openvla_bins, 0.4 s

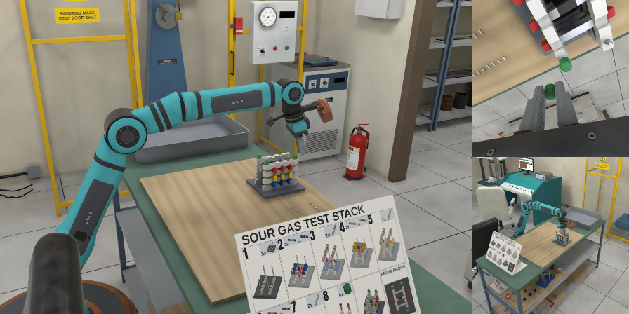R 234 -24 1556, 25 88 41, -16 -38 91, 14. Base. Camera 758, 1 -92 -39

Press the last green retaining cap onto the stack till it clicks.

104 118 167 128 128 128 0 128 128 128
